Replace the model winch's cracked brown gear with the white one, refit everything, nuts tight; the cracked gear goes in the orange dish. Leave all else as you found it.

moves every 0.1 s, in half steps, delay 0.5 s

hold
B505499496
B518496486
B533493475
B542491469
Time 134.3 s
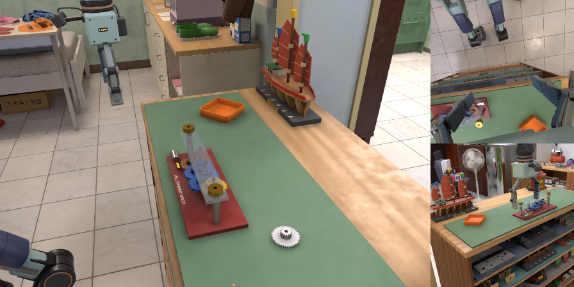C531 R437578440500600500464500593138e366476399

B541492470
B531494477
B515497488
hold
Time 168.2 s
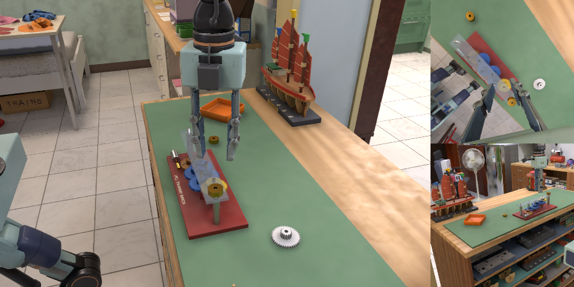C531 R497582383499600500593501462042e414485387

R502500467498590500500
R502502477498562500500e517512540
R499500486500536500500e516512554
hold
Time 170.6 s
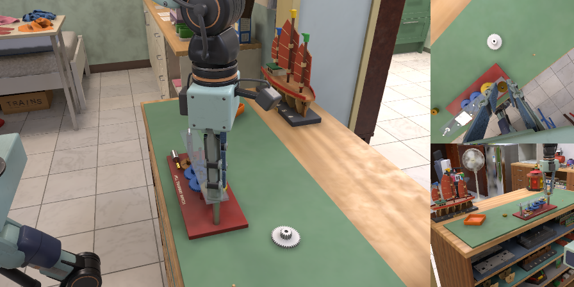C531 R498589367500600500481500402025e421489396

R499498494500394500500
R499498494500392500500
R499498492500392500500
R499498492500390500500
R500498490500390500500
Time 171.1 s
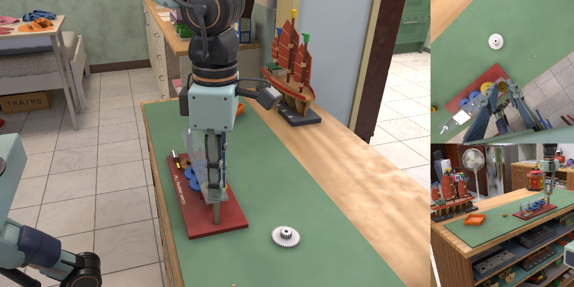C531 R498589367500600500503500400024e420489395

R500500490500390500500
R502500489500392500500
R502500489500390500500
R504500489500392500500
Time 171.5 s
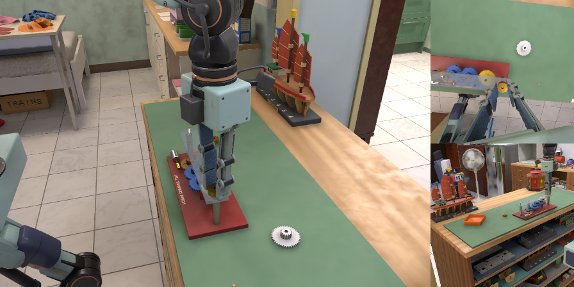C531 R498589368500600500574500432024e419488390

R504500489500390498500
R506500489500392498500
R506500491498390498500
R506500491500390498500
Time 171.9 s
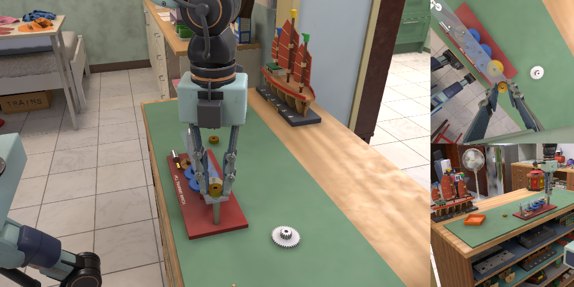C531 R497589368500600501600500507024e418487386

R507500493500390498500
R509500492499390496500
R509500492499390496500e493502473
R509500494502390498500
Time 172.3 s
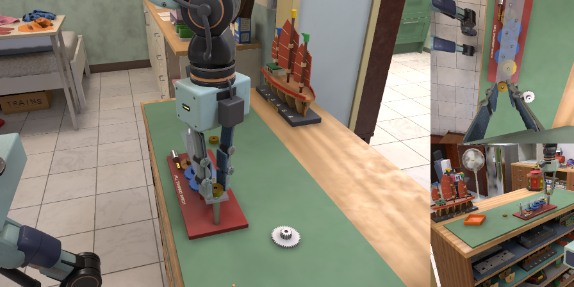C531 R497589368499600501565500576024e417487382

R507500495502388498500
R508500497502390498500
R508500497502390498500
R508500497502390498500
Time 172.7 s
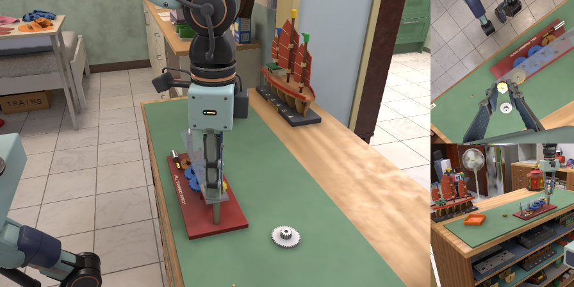C531 R496589367499600500490500599024e416488378

R506500499502390498500
R506500499502390498500
R504500499502390498500
R504500499502390498500
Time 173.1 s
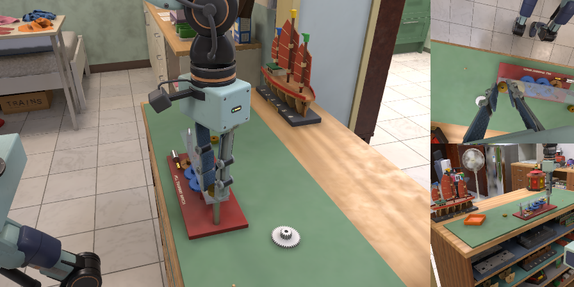C531 R497589367499600500421499561024e416488373

R504500499502390500500
R502500498500392500500
R502500498500392500500e496508466
R500500498502392500500
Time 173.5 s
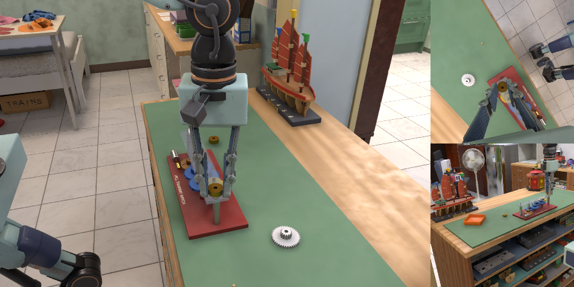C531 R497589367499600500401499485024e415489368

R499500496502398500500
R499500496500438500500
R499500496500476500500
hold
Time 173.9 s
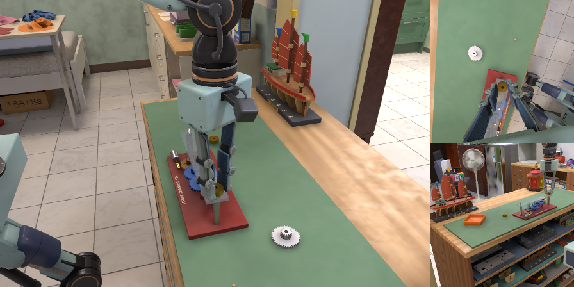C531 R498589367500600500443499418024e415491363

hold
R500500500500500500500
hold
hold
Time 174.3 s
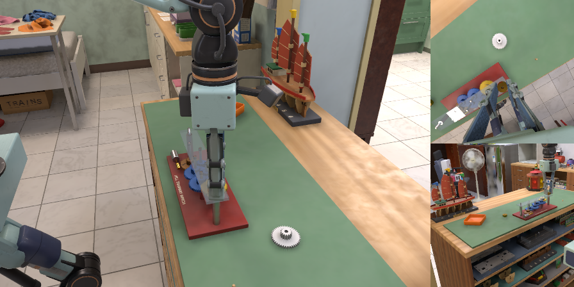C531 R498589367500600500498500400024e414492359

hold
R500500498500500500514
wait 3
R500500502500504500500
R500500500500538500500
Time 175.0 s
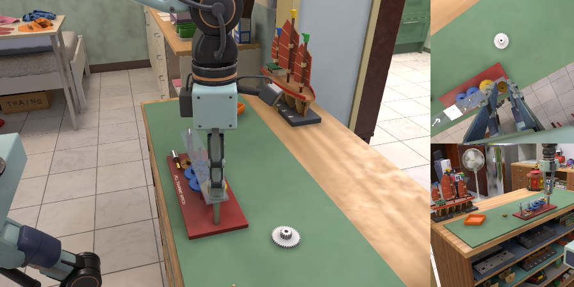C531 R498589367500600500499500400024e414492359

R499500496500580500500
R499500496500602500500
R500498498500606500500
R500498500500608500500
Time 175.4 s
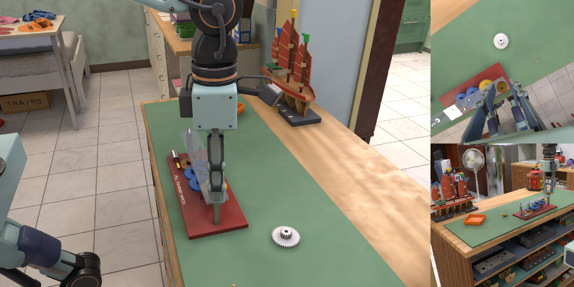C531 R498589367500600500499500400038e414492359

R500500500498608500500
R500500500498610500500
R500500500498608500500
R500500500500606500500
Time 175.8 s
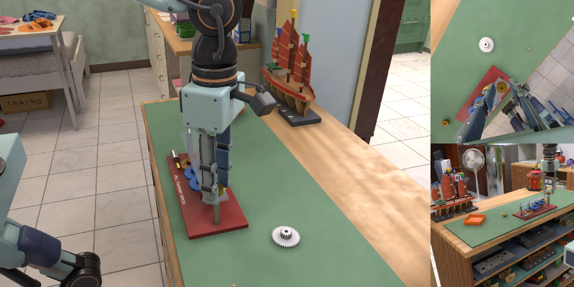C531 R497589367500600500443500418038e415490364

R500500500500608498500
R500500500498608500500
R500500502500608500500
R500500500500608500500
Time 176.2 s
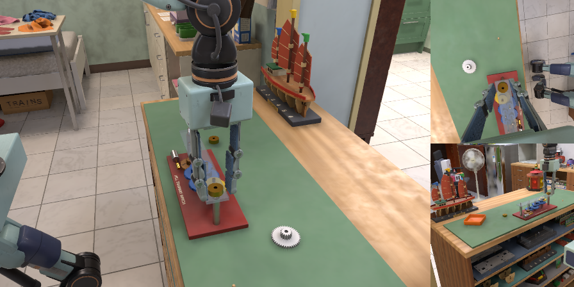C531 R498589367500600500401500484038e415489370

R498500498500610500500
R500500500500610500500
R500500500498608500500
R500500500498606500500e503500514
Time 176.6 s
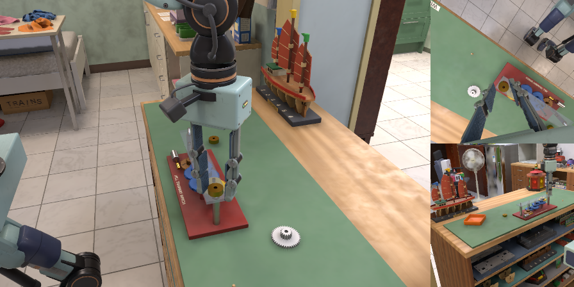C531 R498589367500600500420500560038e416488374

R500500502500608500500
R500500500500608500500
R500500500500606500500
R500500500500606500500
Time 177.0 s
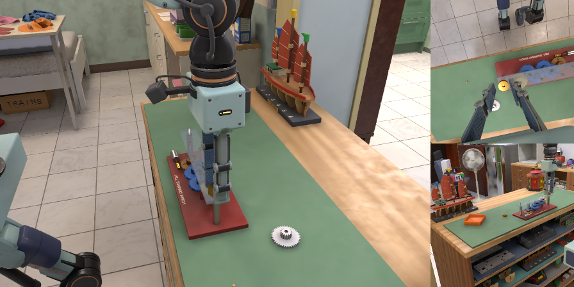C531 R497589367500600500489500599038e417487379

R500500500500608500500
R500500500498608500500
R500500500498608500500
R500500500500606500500
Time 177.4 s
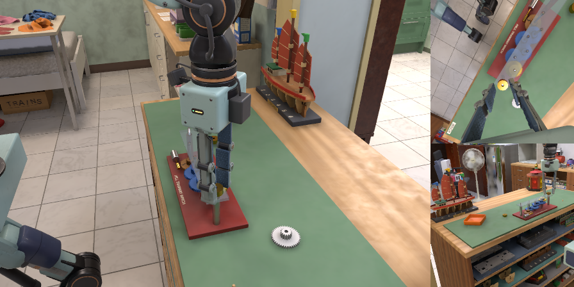C531 R497589367500600500564500577038e417487383

R500500498500608500500
R500500500498608500500
R500500502498608500500
R500500500500608498500
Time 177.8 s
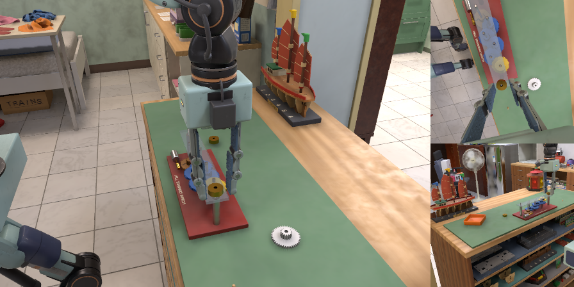C531 R497589367500600500600500507038e418488387

R500500498500608498500e503500514
R500500500500610500500
R500500500500606500500
R500500500500570500500
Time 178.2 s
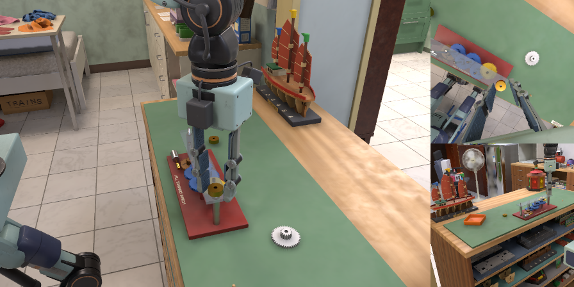C531 R498589367500600500574500433038e419488392

R500500500500530500500
hold
hold
R500498500498498500477
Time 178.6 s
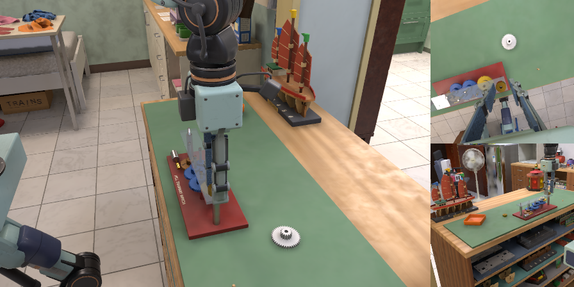C531 R498589367500600500503500400038e420489395

hold
hold
hold
hold
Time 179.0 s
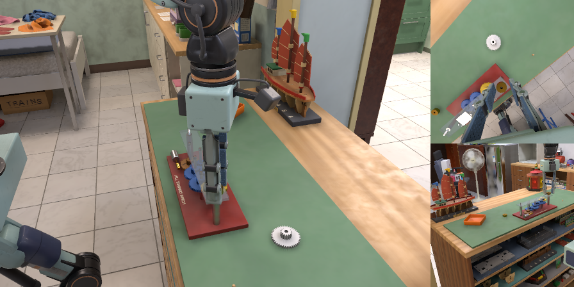C531 R498589367500600500480500402038e420489396

hold
R499500496500498500500
R497500496500464500500
R497500496500420500500
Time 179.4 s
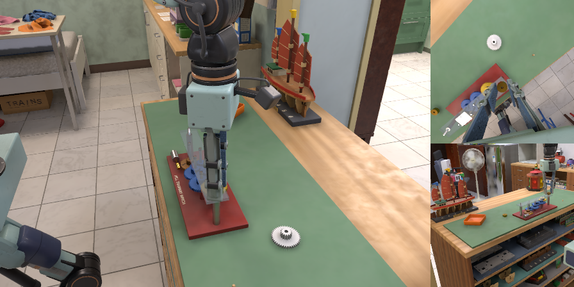C531 R498589367500600500481500402026e420489397

R497500494500398502500
R499500494500394502500
R499500494500392500500
R501500494500390500500
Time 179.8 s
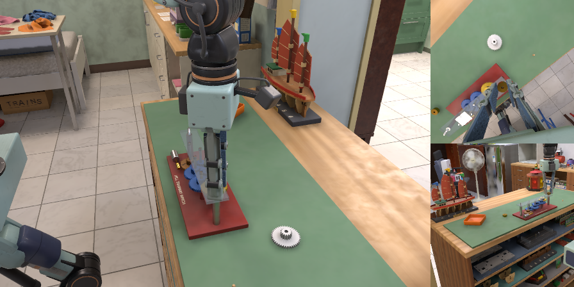C531 R498589367500600500485500401025e420489396

R501500494500390500500
R501500492500390500500
R502500491500388500500
R502500491500390500500
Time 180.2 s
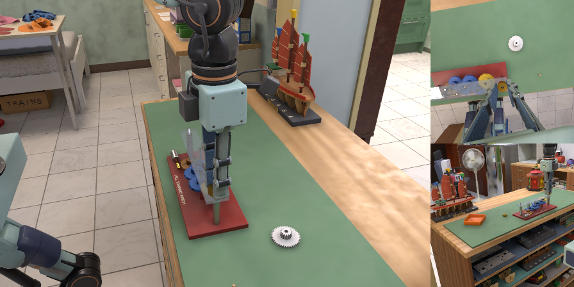C531 R498589368500600500555500417024e419488392

R502500491500390500500
R505500493500390500500
R505500493500390500500
R507500493500392498500e495502472
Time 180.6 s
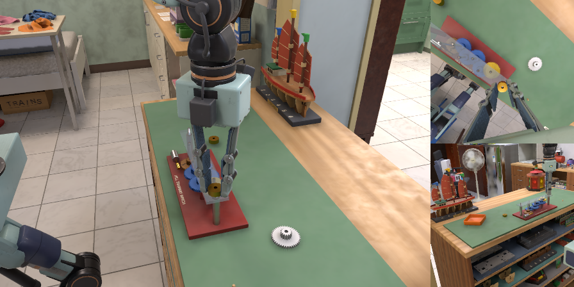C531 R497589368500600500598500482024e418487388

R507500495500390498500
R507500495502388498500
R507500495502390498500
R508502497502392498500
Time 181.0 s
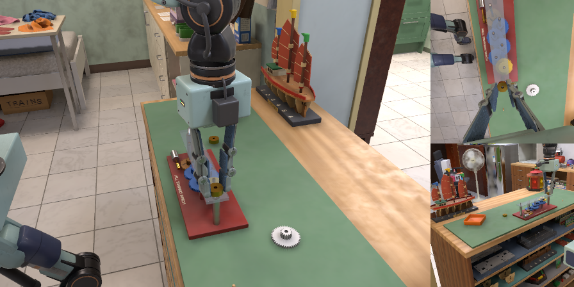C531 R497589368499600500581500559024e417487384

R508500499502392498500
R508500499502390498500
R508500499502390498500
R508500501502390498500
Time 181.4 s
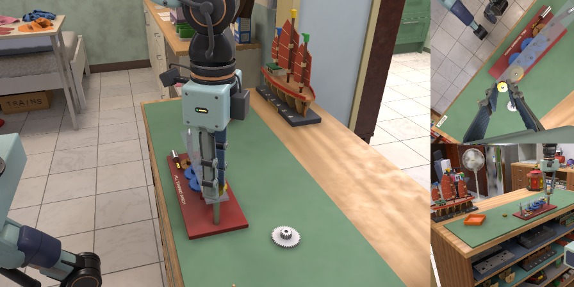C531 R497589367499600500512500599024e416488379

R506500501502390498500
R506500501502390500500
R507500503502390500500
R505502503502390500500
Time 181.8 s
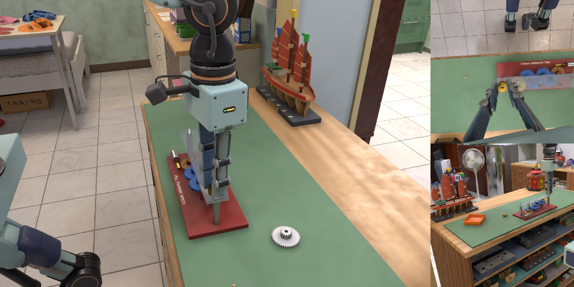C531 R497589367499600500437500578024e416488375

R505502503502388500500e498506468
R505500503502388500500
R503502504502388500500
R503502504502390500500
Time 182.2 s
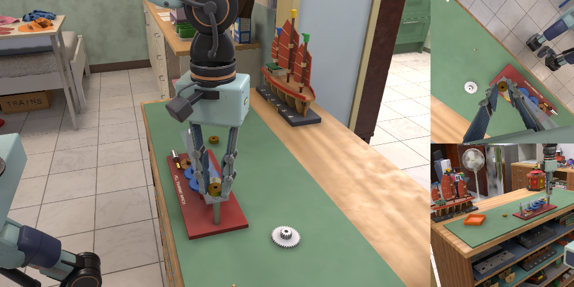C531 R497589367499600499400499510024e415489371

R502502502502390502500
R502502502502394502500
R500500502502428500500
R500500502502470500500
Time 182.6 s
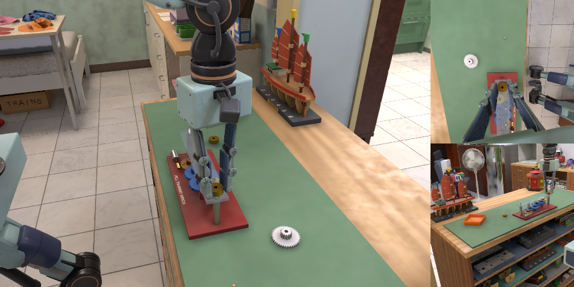C531 R497589367500600499425499434024e415490365

hold
hold
R500500500500500500514
hold
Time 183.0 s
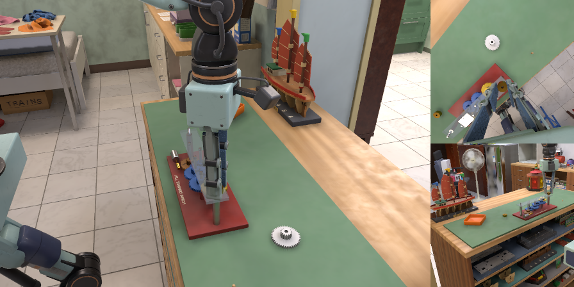C531 R498589367500600499492499400024e414492360

hold
R500502500502500500500
R500502500502516500500
R500500500500558500500
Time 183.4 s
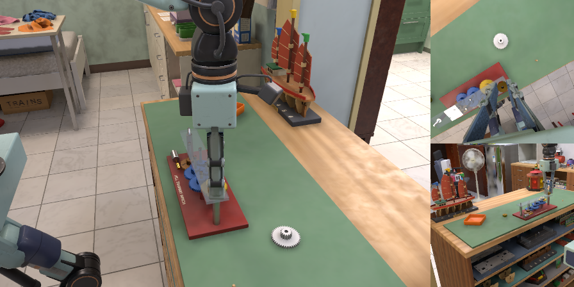C531 R498589367500600500498500400024e414492360

R500498500498592500500
R500498500500608500500
R500500498500608500500
R500500498500610500500
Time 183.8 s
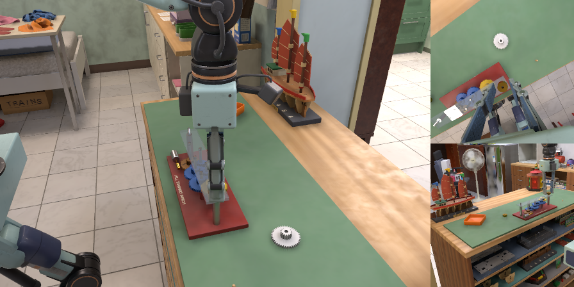C531 R498589368500600500497500400038e414492360

R500500500498608500500
R500500500498608500500
R500500500500608500500
R500500500500608500500
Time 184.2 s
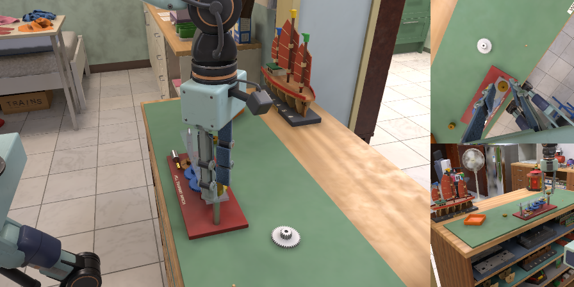C531 R498589367500600500436500424039e415490365

R500500500500608500500
R500500500498606500500e501498516
R500500498498608500500
R500500500500606500500
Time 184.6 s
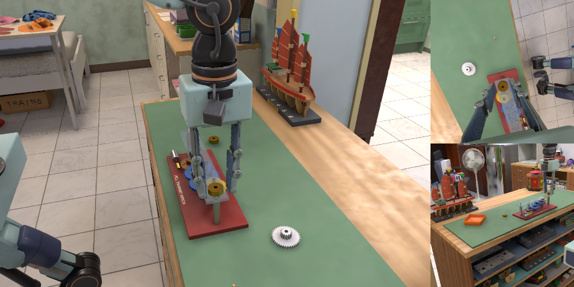C531 R498589367500600500400500494038e415488371

R500500500500606500500
R500500500500608500500
R500500500500608500500
R500500500498608500500
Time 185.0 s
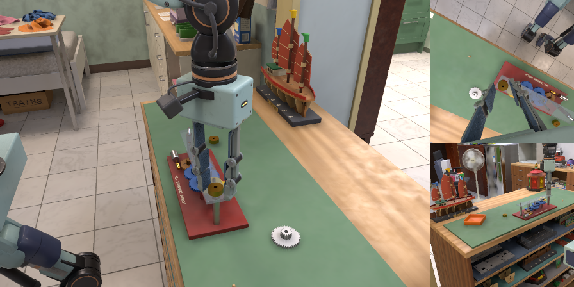C531 R497589367500600500427500568038e416488375

R500500500498608500500
R500500498500608500500
R500500498500608500500
R500500500500608500500
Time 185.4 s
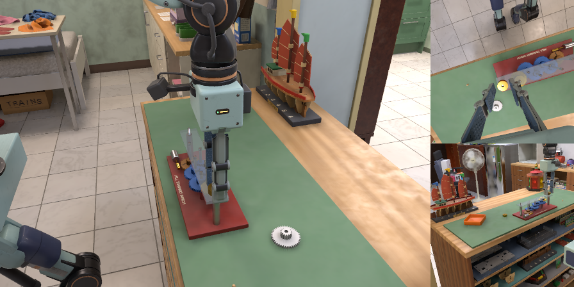C531 R498589367500600500498500600038e417487379

R500500500498608500500
R500500500498608500500
R500500500500608498500
R500500498500606498500e500500512
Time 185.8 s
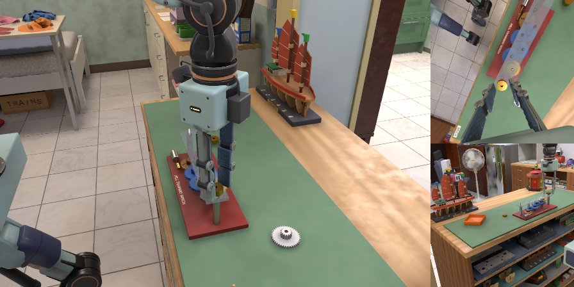C531 R497589367500600500571500570038e417487383

R500500498500606500500
R500500500500608500500
R500500502498610500500
R500498500498610500500
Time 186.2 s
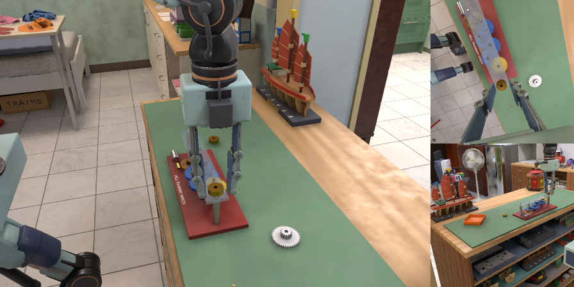C531 R498589367500600500600500497038e418487388

R500500498500606500500
R500500498500608500500
R500500500500590500500
R500500502500550500500
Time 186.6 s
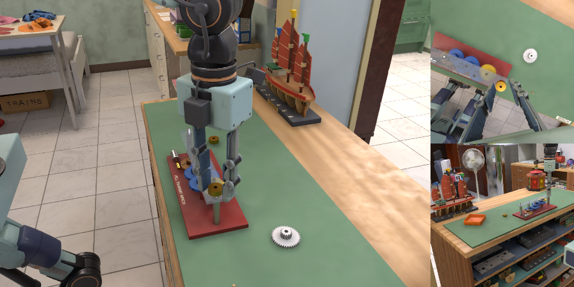C531 R497589367500600500567500426039e419488392

R500500500500516500500
hold
R500500500
R500500500500500500477
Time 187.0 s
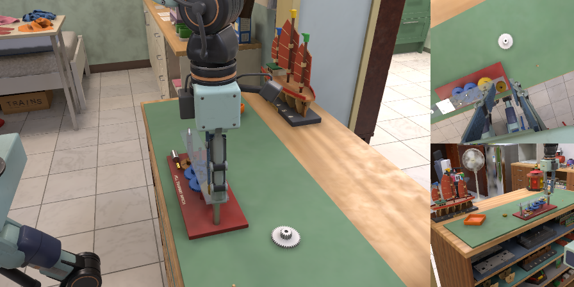C531 R498589367500600500495500400039e420489396

R500500500
hold
hold
hold
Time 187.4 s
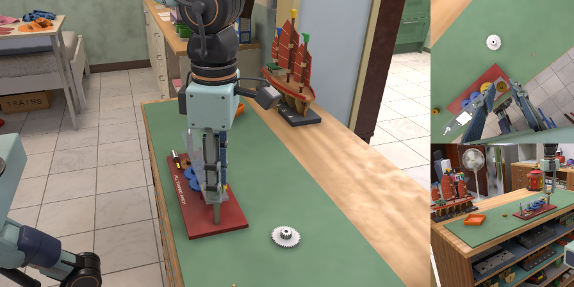C531 R498589367500600500481500402038e420489397

hold
R499500496498496500500
R499500496498464500500
R497500496500422500500
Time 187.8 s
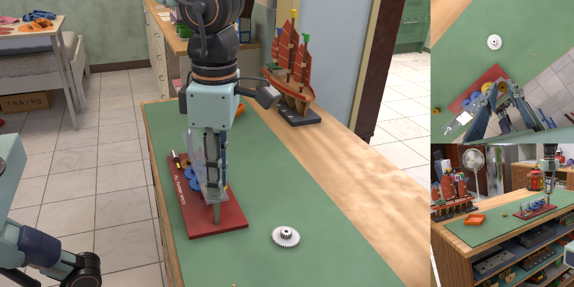C531 R498589367500600501481501402026e420489397

R497500494500400500500
R497500494500394500500
R499500494500394500500
R499500492500392500500
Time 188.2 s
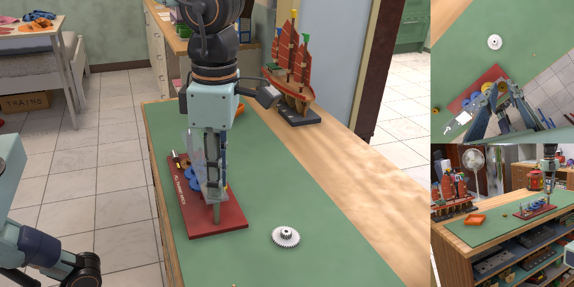C531 R498589367500600500491500400025e420489396

R499500492500394500500
R501500492500394500500e495498472
R501500492498394500500e497498472
R502500491500392500500
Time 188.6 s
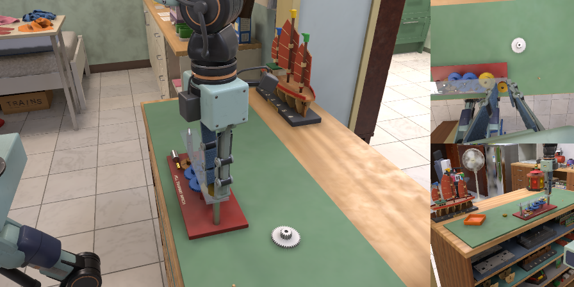C531 R498589368500600500562500422024e419488392

R502500491500392500500
R504500491498394500500
R504500491498392498500
R506500491500390498500
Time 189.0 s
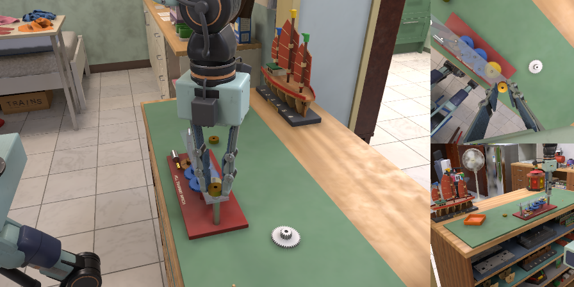C531 R497589368500600500599500488024e418487387

R507500493500392498500
R507500493500394498500
R507498495500394498500
R509498494500392498500
